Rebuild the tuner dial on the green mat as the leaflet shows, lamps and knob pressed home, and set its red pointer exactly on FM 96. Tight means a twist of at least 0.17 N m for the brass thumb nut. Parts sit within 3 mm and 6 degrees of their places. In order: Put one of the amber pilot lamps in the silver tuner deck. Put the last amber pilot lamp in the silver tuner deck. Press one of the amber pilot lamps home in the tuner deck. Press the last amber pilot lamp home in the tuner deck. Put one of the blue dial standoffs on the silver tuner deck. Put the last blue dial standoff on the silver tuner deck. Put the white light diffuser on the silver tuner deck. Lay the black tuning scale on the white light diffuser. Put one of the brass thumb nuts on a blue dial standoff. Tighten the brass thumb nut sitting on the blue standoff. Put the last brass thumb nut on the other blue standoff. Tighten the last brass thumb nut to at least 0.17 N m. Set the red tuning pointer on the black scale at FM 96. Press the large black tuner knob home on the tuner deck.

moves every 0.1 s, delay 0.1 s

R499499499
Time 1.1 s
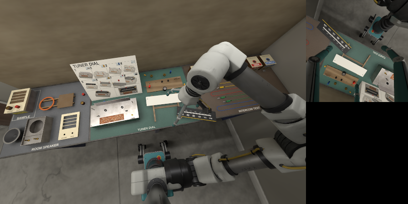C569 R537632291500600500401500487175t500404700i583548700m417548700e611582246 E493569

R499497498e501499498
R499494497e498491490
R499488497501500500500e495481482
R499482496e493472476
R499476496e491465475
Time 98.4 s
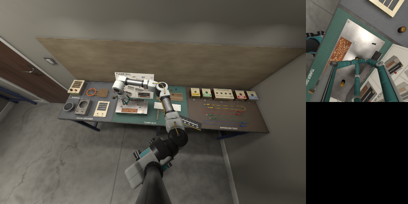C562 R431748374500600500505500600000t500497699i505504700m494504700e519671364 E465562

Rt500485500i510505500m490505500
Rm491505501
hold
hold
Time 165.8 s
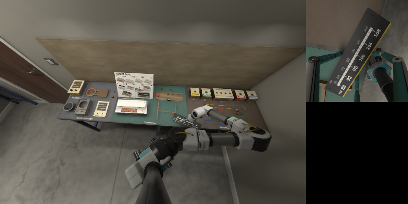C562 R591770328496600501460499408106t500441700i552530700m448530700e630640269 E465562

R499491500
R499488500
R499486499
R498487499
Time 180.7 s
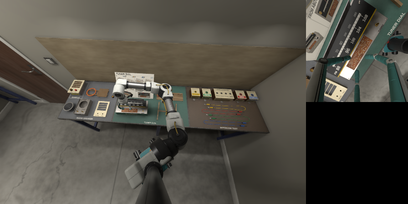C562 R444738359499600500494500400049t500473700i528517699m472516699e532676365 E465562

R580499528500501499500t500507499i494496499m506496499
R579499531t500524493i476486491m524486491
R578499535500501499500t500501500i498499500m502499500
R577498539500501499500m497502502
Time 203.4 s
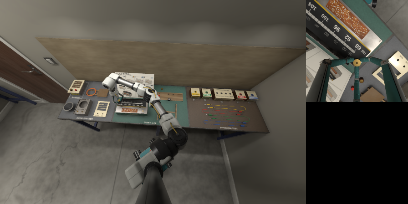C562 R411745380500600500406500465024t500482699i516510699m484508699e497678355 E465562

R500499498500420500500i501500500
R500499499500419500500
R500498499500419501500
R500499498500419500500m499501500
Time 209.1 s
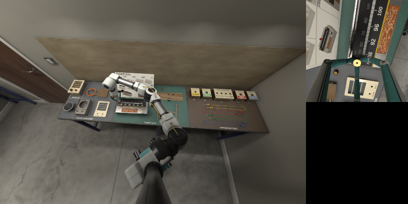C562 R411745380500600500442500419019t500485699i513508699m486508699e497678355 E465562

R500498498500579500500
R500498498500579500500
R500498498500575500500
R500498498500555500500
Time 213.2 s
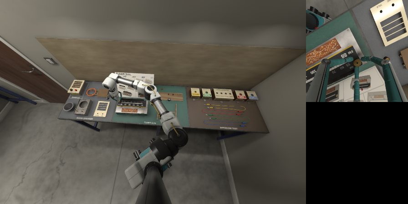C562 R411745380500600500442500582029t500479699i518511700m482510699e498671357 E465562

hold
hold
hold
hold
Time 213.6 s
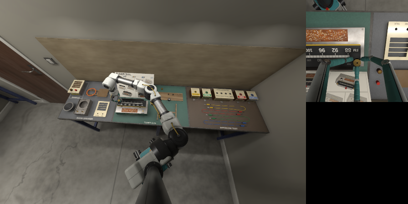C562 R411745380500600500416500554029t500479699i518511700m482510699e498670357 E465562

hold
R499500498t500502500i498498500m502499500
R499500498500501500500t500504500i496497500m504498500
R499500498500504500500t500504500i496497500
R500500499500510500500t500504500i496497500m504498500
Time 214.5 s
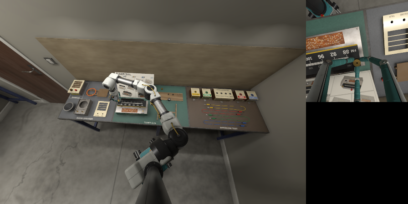C562 R411745380500600500437500577019t500484699i514507699m486509699e497671357 E465562

R500499498500572500500e498506499
R500499499500576500500i476488490m522484490
R500499499500578500500m521484490
R500499499500578500500i475489489
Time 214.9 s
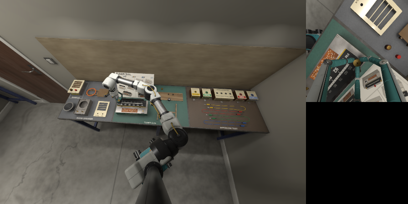C562 R411745380500600500511500599019t500485699i514506699m487509699e498672357 E465562

R500499498500579500500
R500499498500579500500i474492490m521483490
R500499498500579500500
R500499498500579499500
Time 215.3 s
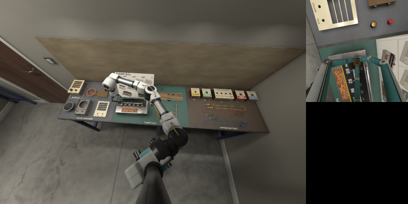C562 R411745380500600500582500557019t500485698i514507699m486508699e498673357 E465562

R500499498500579500500
R500499498500579500500
R500499498500579500500
R500499498500579500500e498507498
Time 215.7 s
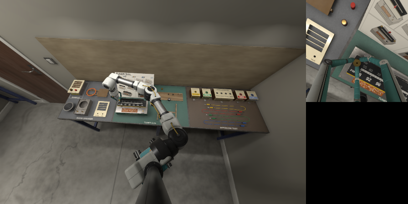C562 R411745380500600500597500475019t500485699i514507699m486508699e497673356 E465562

R500499498500578500500
R500499497500578500500
R500499498500579500500
R499499498500579500500
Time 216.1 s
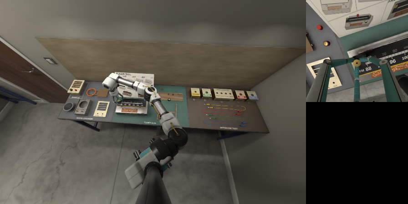C562 R411745380500600500544500410019t500485699i513507699m486508699e497675356 E465562

R499499498500579500500i474492490m521484490
R499499498500579500500
R499499498500579500500
R499499498500579500500
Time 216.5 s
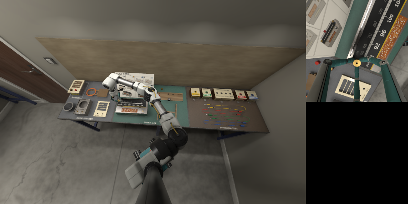C562 R411745380500600500461500408019t500485698i513508699m485507699e497676356 E465562

R499499498500579500500e498508497
R499498498500579500500
R499498499500579500500
R499498499501575500500
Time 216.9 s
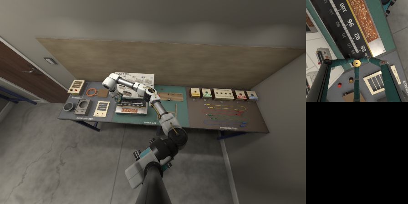C562 R411745380500600499405500469019t500484699i512508699m485507699e497679355 E465562

R500499499500555500500
R500499499500532500500i477490491m523486490
hold
hold
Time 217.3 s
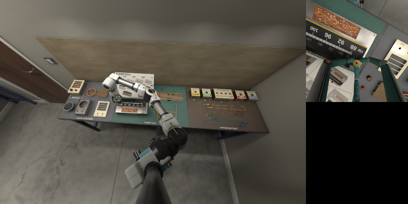C562 R411745380500600500401500516019t500484699i512508699m485507699e497680355 E465562

hold
hold
R500499499500492499500t500513495i482492493m517489493
R500499499500482499500t500504499i494497498m506496498
R500499499501461500500t500499500i501500500m499500500
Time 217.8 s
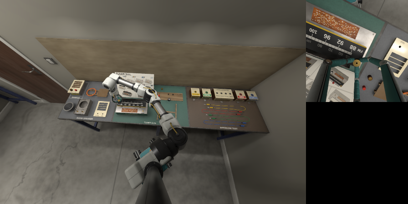C562 R411745380500600500401500513019t500484698i512508699m485507699e496680355 E465562

R500499499501443500500t500499500m499502500
R500499499500429500500t500499500i502500500m499503500
R500499499500423500500t500499500i502500500
R500499499500420500500
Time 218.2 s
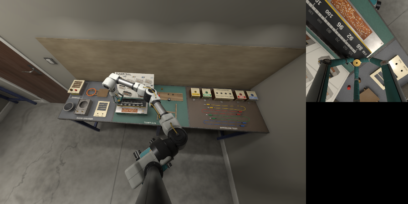C562 R411745380500600500411500455024t500482699i514510699m483509699e497678355 E465562

R500499499500419500500t500499500
R500499498500419500500i501499500
R500499498500419500500t500500499i501499500
R500499498500419500500t500501500
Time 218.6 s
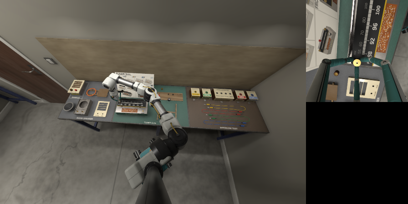C562 R411745380500600500478500403026t500481699i515510699m483509699e497676356 E465562

R500499499500418500500i501499500
R500499499500418501500
R500499498500418501500
R501499498500419501500
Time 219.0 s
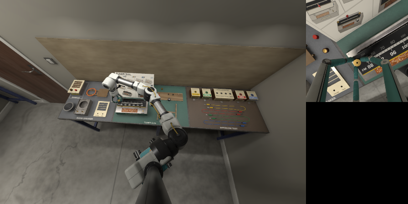C562 R411745380500600499562499421026t500481699i516510699m482508699e497674356 E465562

R500499498501419500500i499500500
R499499498501419500500e499501499
R499499498500419500500
R500499498500419500500
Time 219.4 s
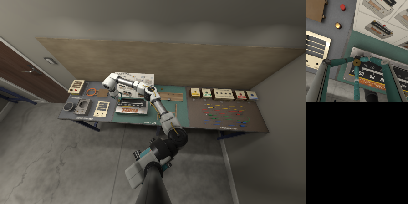C562 R411745380500600500600500498025t500481699i515510699m482509699e497674356 E465562

R500499499500419500500
R500499499500418500500
R500499498500418500500
R500499498500418500500i500498500
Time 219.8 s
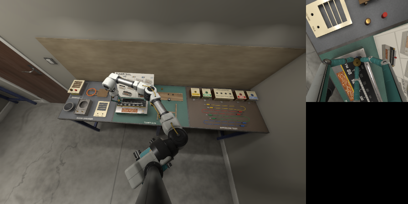C562 R411745380500600500565500576025t500481699i515510699m482509699e497673357 E465562

R500499498500419500500
R500499498500419500500
R500499498500419500500i500499500
R500499498500419500500t500500499
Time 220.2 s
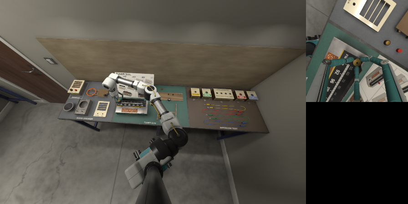C562 R411745380500600500482500598025t500482699i516509699m482509699e497671357 E465562

R500499499500423500500
R500499499500443500500i499500500
R500499499500467500500
Rt500500501
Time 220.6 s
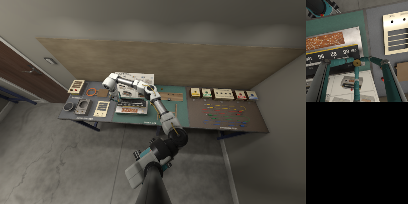C562 R411746380500600500419500559025t500482698i515509699m483509699e498671357 E465562

hold
hold
hold
Rt500501501i499499501m501500501
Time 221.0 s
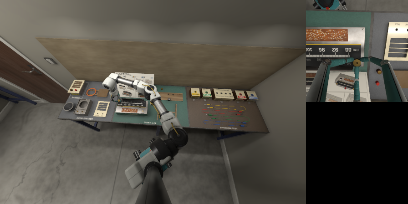C562 R411745380500600500415500553025t500482699i515509699m483509699e498671357 E465562

Rt500503501i498498501m503499501
R500499499500501500500i498498500
R500500499500502500500t500505498i493495497m506497498
R500500499500505500500t500515494i479487491m519489492
R500500498500508500500t500524489i468481484m530483485
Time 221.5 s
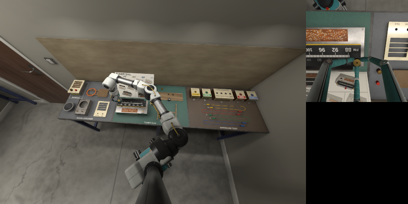C562 R411745380500600500416500555020t500484699i514508699m485508699e497671357 E465562

R500499498500515500500t500528488i465480482m534481483
R500499498500525500500i463479480m534480482
R499499499500543500500t500520493i472484487m525485488
R499498499500559500500t500518494i474485488m523485490
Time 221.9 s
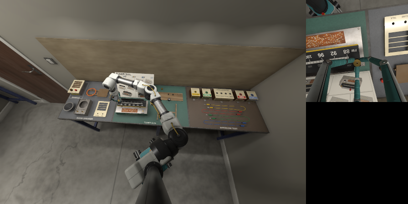C562 R411746380500600500432500573018t500485698i513508699m487508698e498671357 E465562

R499498499500571500500
R500498498500577500500
R500498498500580500500
R500499498500581500500e498506499
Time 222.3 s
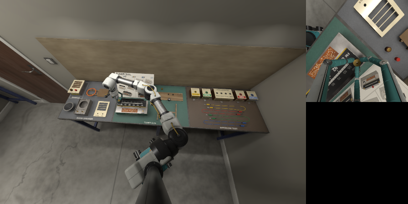C562 R411746380500600500505500600019t500485698i514507699m486508699e498671357 E465562

R500499499500581500500
R500499499500579500500t500520493i469489487m524483488
R500499499500567500500
R500499498500553499500m524483488
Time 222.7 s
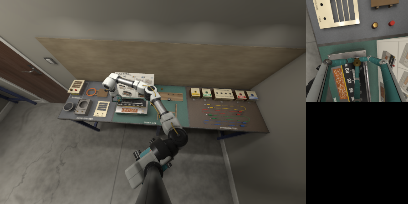C562 R411745380499600500578500562018t500485698i514507699m486508699e498673357 E465562

R500499498500543499500t500518493i472489488m523484489
R500499498500538500500
R500499498500536500500
R500499498500535500500
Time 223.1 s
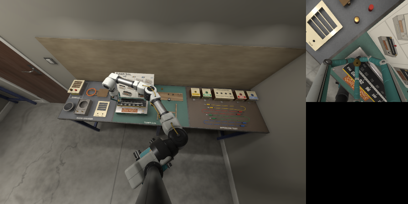C562 R411745380500600500598500522019t500485698i514507699m486508699e497673357 E465562

R500499498500534500500t500521492i468488486m526482487
R500499498500534500500t500524491i465486484m530480485
R500498498500534500500t500527489i462484481m533478482
R500498498500534500500
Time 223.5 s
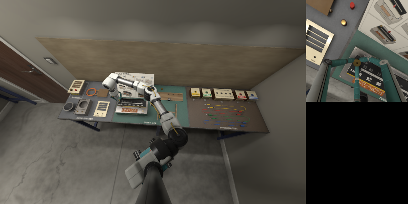C562 R411745380500600500599500485018t500485698i513507699m486508698e497673356 E465562

R500498498500530500500i462484481
R500498498500524500500
R500498498500520500500
R500498498500518500500
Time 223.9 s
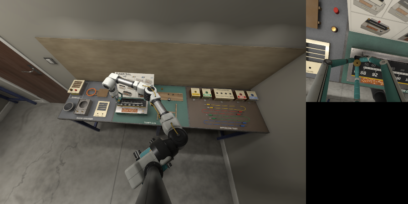C562 R411745380500600500590500457018t500485698i513507699m486508698e497673356 E465562

R500498498500518500500
R500498498500518500500
R500498498500518500500i461485481m532476481
R500498498500517500500
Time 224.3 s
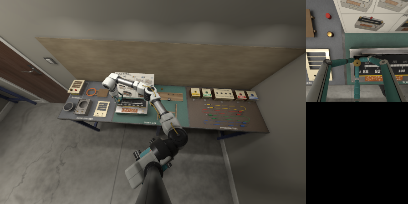C562 R411745380500600500582500442018t500485698i514507699m486508698e497674356 E465562

R500498498500517500500e500505498
R500498498500516500500
R500498498500512500500
hold
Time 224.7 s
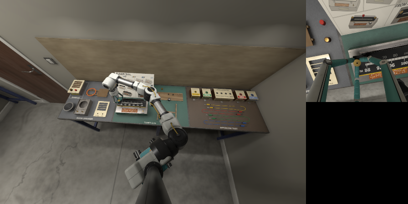C563 R411745380500600500569499428018t500485698i514507699m487508698e497675356 E465562

Ri460487481
hold
hold
R500498497500506501500
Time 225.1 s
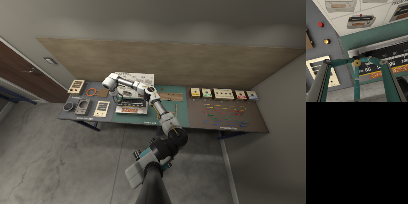C562 R411745380501600500567499426018t500485698i513508699m486508698e497675356 E465562

R500498497500511501500
R500498498500514500500
R500498498500515500500
R500498497501516500500
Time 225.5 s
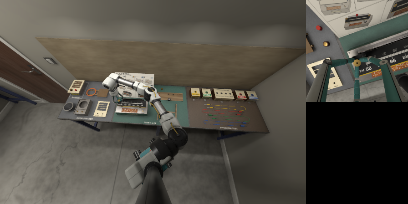C563 R411745380500600499558499418018t500485698i513508699m486508698e497675356 E465562

R500498497501517500500
R500498498500517500500
R500498498500516500500
R500498498500516500500
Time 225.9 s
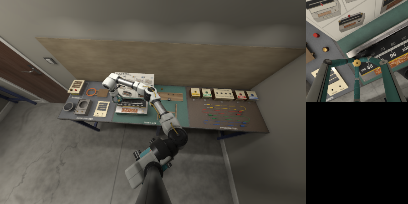C563 R411745380500600500543500410018t500485698i513507699m486508698e497675356 E465562

R500498498500516500500
R500498498500517500500i459488481m531474482
R500498498500517500500
R500498498500516500500
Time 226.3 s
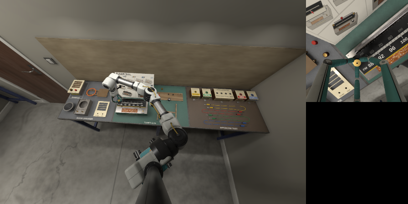C563 R411745380500600500526499404018t500485698i513507699m486508698e497676356 E465562

R500498498501516500500
R500498498501516500500
R500498498501516500500
R500498498500512501500
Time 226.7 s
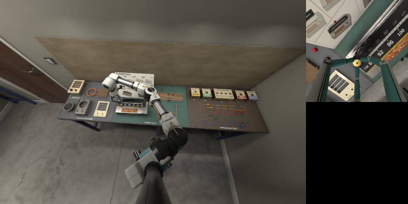C563 R411745380501600500510500400018t500485698i514507699m487509698e497676356 E465562

Rt501526490i458490481m531473481
hold
R500498498500502500500
hold
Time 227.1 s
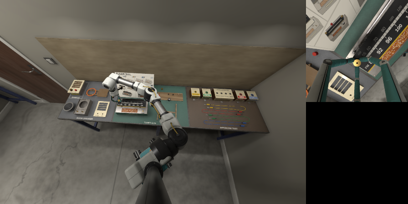C563 R411745380500600500504500400018t500485698i513507699m487508698e497676356 E465562

hold
Rt500520493i468492487m525480487
Rt500507498i489497497m508492497
Rt500499500i501500500m499500500
Rt500499500i501501500m499500500
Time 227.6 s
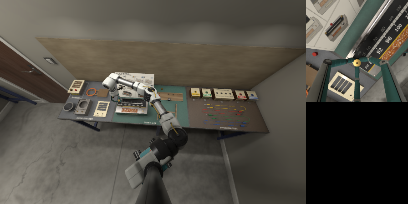C562 R411745380500600500504500400020t500484698i515507699m486509699e497676356 E465562

R500499498t500499500i501502500m498501500
Rt500499500i501502500m498501500
Rt500495500i505504500m495502500
Rt500492500i507505500m494503500
Ri505504500
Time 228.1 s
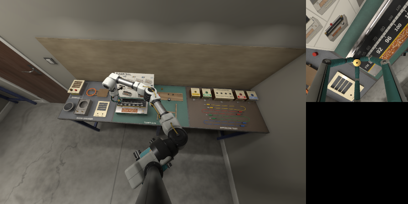C562 R411745380500600500503500400030t500479699i519510699m482511699e497676356 E465562

hold
Rt500500501
Rt500500501i501501501
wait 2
R500497498t500502500i499500501m501499501
